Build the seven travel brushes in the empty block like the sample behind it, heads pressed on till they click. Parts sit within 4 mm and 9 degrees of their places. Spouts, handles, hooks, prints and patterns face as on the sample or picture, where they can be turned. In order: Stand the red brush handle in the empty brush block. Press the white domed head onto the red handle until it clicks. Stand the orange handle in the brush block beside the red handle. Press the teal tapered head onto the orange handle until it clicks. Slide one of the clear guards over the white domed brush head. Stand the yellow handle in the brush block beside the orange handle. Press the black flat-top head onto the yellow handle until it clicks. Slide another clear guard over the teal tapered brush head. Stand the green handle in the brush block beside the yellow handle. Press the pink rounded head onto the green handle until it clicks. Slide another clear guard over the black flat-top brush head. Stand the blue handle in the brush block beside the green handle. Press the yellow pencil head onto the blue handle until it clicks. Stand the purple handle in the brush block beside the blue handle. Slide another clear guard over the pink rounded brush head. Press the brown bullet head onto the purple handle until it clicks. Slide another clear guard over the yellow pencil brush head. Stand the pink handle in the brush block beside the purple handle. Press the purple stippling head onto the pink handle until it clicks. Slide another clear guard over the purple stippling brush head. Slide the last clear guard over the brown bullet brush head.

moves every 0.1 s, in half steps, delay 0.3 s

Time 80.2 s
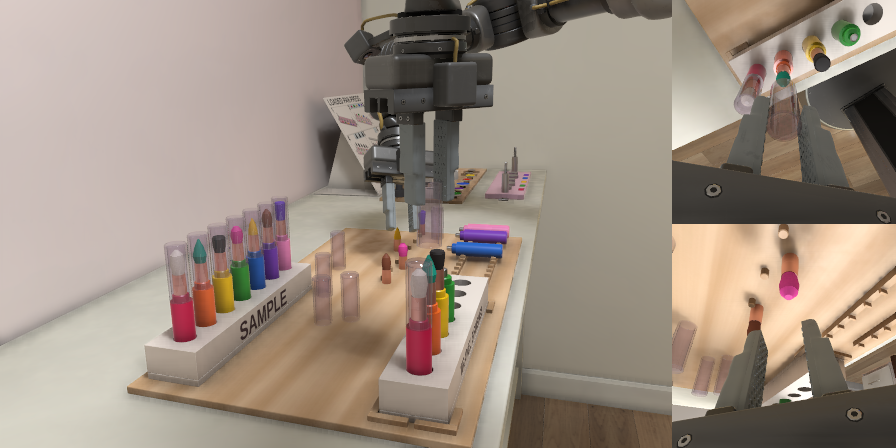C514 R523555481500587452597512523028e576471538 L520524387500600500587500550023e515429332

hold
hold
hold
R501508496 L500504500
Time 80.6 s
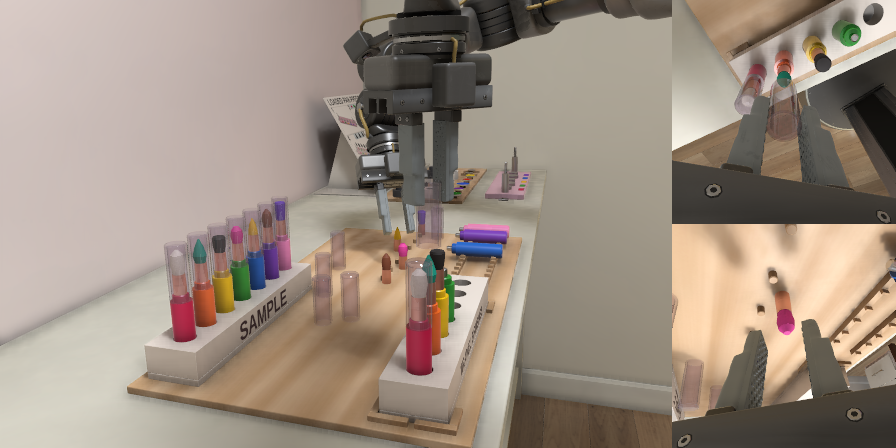C514 R523558487508588453599500517028e572471535 L519524387500600500587500550023e515429332

R503520493 L500510500
R503540485e492516491 L500522500
R502554481 L500536500
R503550483 L500550500
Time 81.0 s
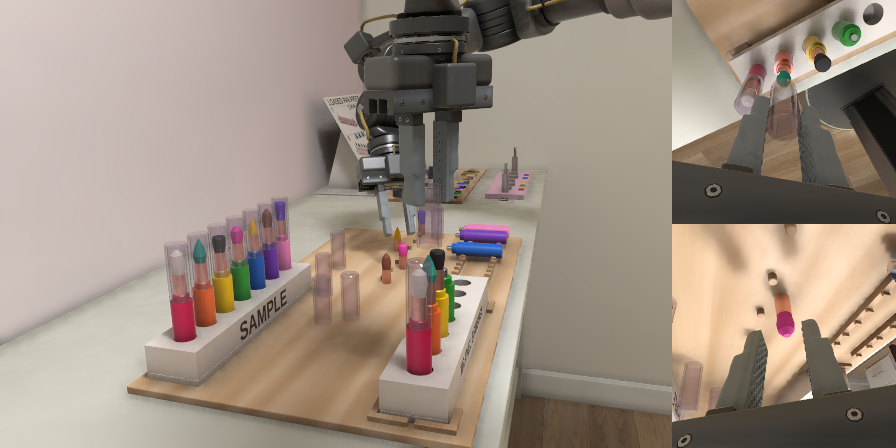C514 R523559486508588453599500517028e572472535 L520525387500600500587500550023e515429332

R502536489502500500472 L498556500
L500554500
L500546500e492530510
L502534500
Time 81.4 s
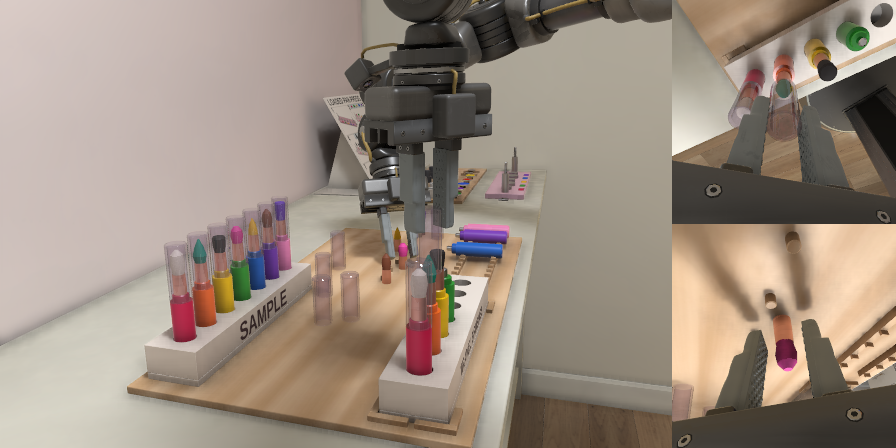C514 R523568483508588453599500517028e570476533 L519532387500600500587500550023e513434333

L500522500
R500500500 L502514500
L500510500500500500510
R498494500 L500510500
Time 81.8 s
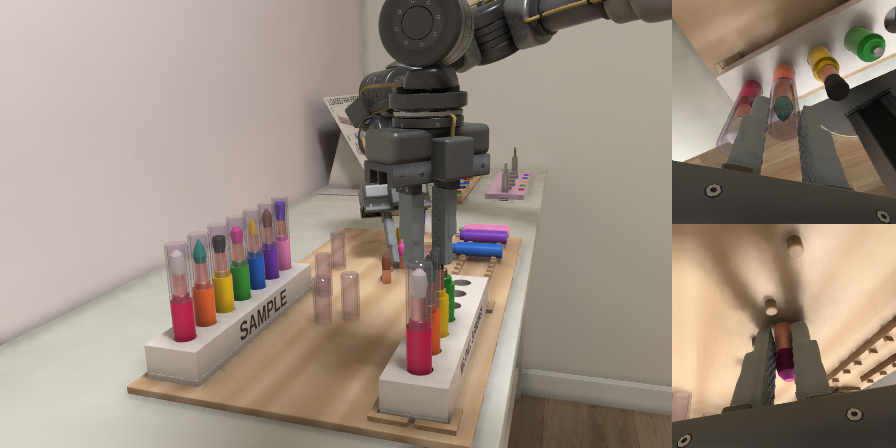C514 R524569483508588454599500517014e570477533 L519540387500600500587500550023e511440335

R498484498
R498458492500498500500
R503432483500494500500 L500496500
R504410460500488500500 L502486500
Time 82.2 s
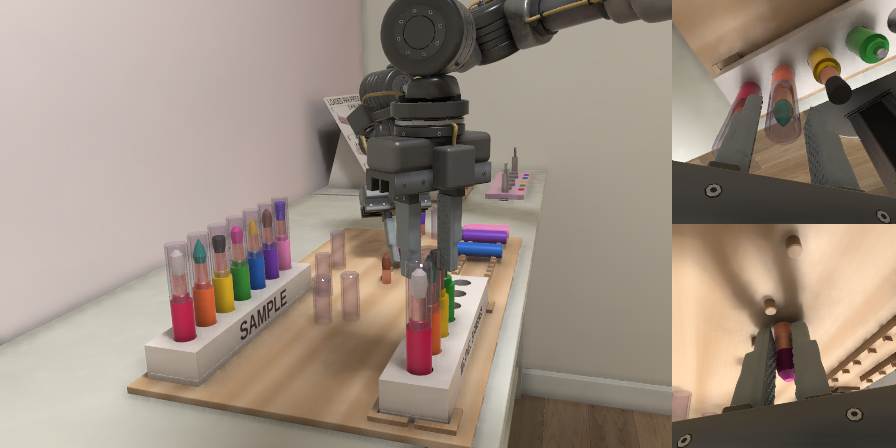C514 R523569483508588454599500517014e570477533 L520542387500600500587500550033e511442335

R504404438500484500500 L502474498
R504412416500482498500 L499454494
R505426401500482498500 L496442489
R504448389498480498500e444472454 L487450468
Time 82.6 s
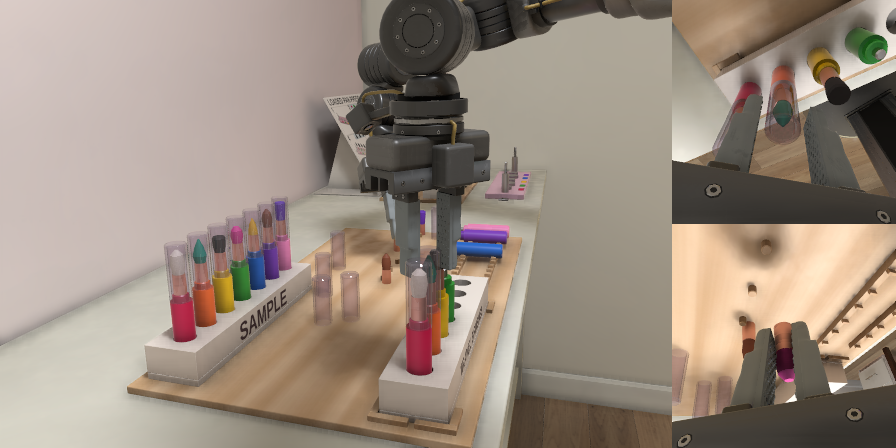C514 R524555478510589454598500522013e570471534 L520541387500600500587500550033e511441335

R505470385498480500500 L481470447
R505488383500480500500 L473490426
R503496381500480500500 L472498420e509494423
R503500381500480500500 L477500437e509494441
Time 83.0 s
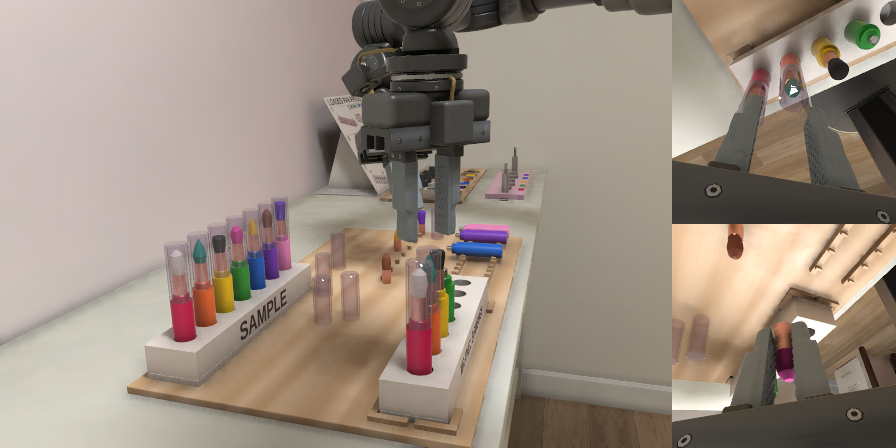C514 R525543459516588456594500534013e562464528 L518531384500600500587500550033e513435331

R505500383500478500500 L487500464
R507500384498478500500 L496500489
R506500387498480500500 L499500496
R505500393500480500500
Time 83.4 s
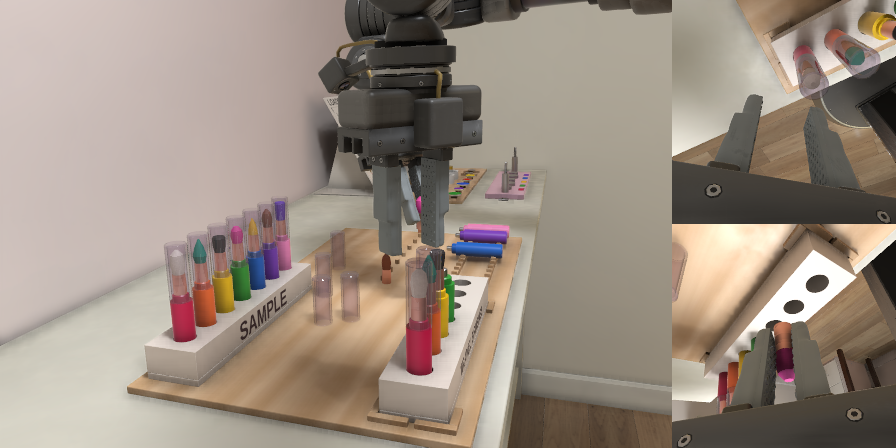C514 R525542436522588459589500546013e550464514 L513531370500600500587500550033e514433317

R503500402500480500500
R502500428500484500500
R502500457498490500500
R503498483
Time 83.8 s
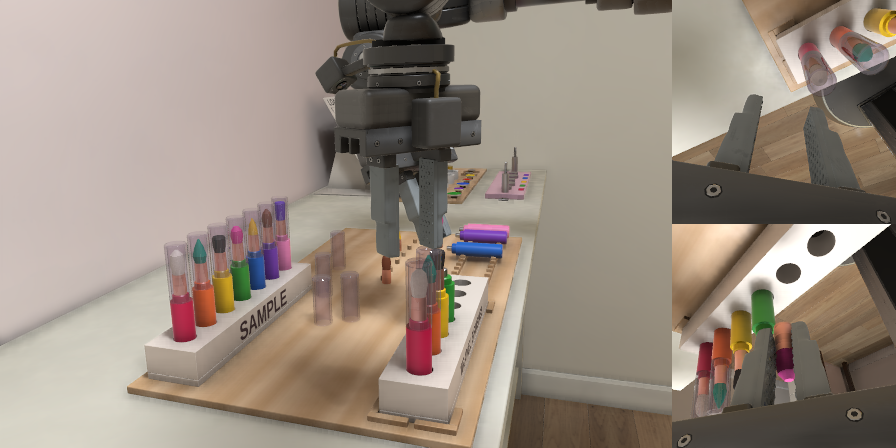C514 R526542415528588462581499559013e539465495 L513531370500600500587500550033e514433315

hold
R500500500
hold
R500500498
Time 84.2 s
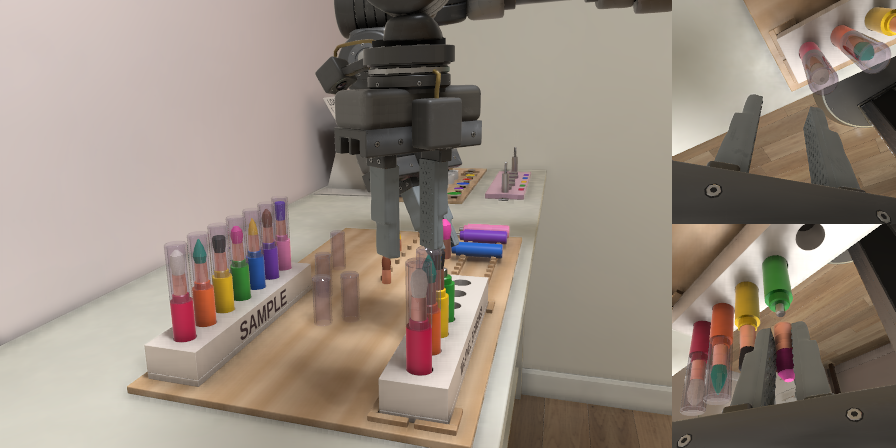C514 R527542407530588464577500564013e535465485 L513531369500600500587500550033e514433315

hold
hold
R500502502
R498504500
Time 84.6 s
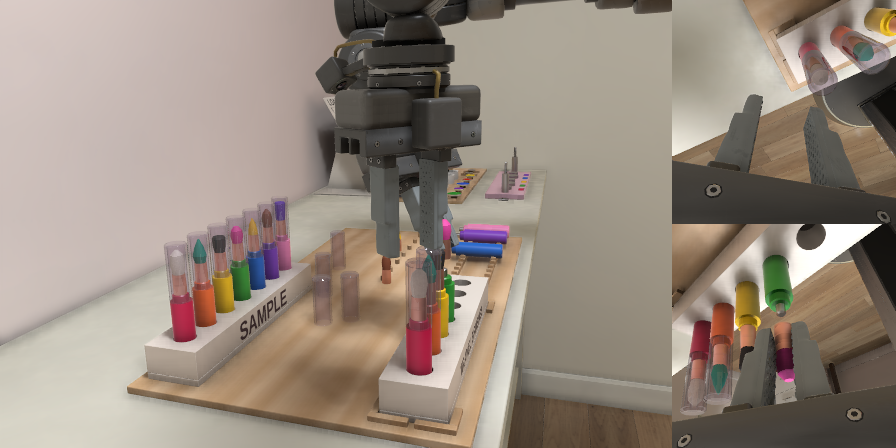C514 R527542406530588463577500564013e535466485 L513531369500600500587500550033e514433315

R498512498
R500518498
R502524500e497508496
R500524502
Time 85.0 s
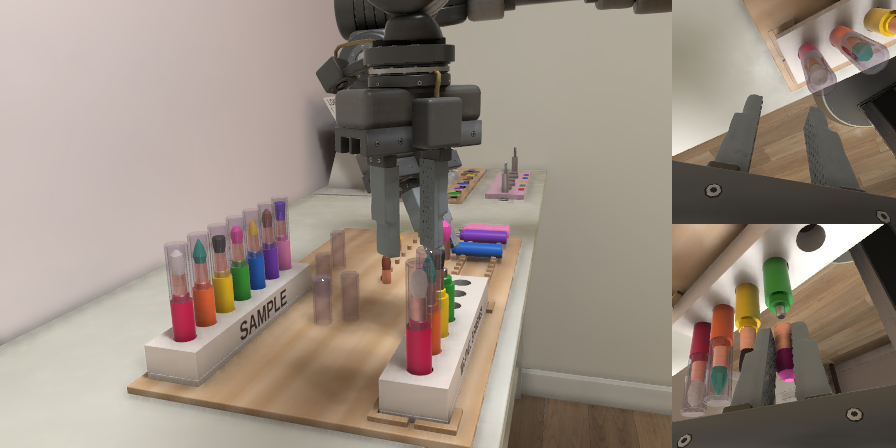C514 R526542407530588463577500564013e535466485 L513531370500600500587500550033e514433315

R500524502
R500532502
R500534502
R500532502
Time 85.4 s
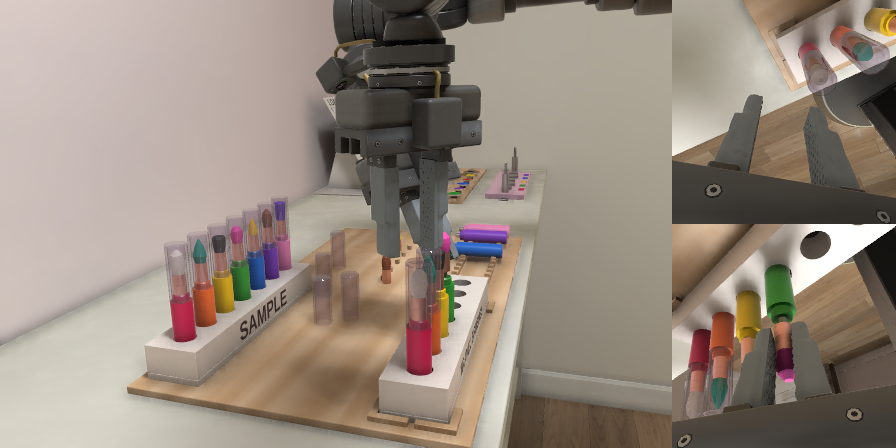C514 R526546406530588463577500564013e535467484 L513531370500600500587500550033e514433315

hold
L496502501
R500518502
R502510502
R502498502
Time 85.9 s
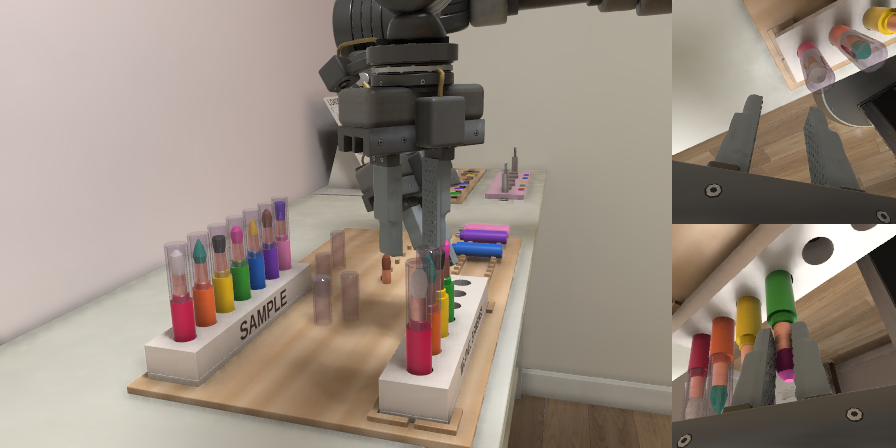C514 R526547406530587462577501564013e535469484 L514531369500600500587500550033e514433315

R502490502
R500488500
hold
hold
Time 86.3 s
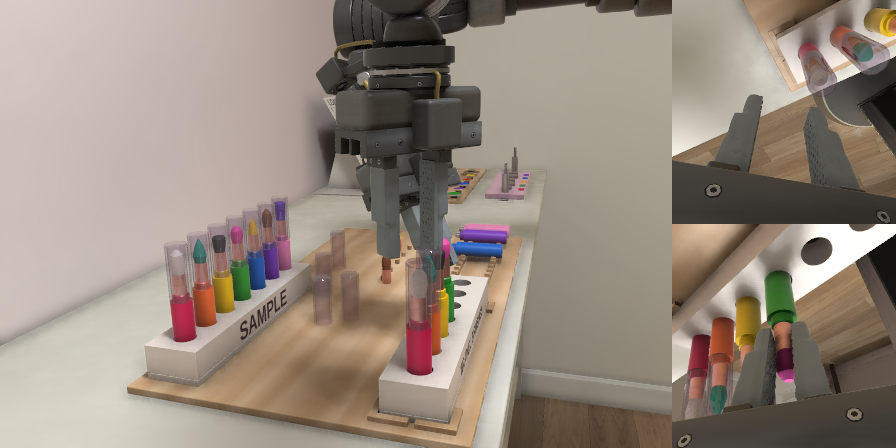C514 R526547407530588463577500564013e535468484 L513531370500600500587500550033e514433315

R500500500
hold
R500504500
R500510500
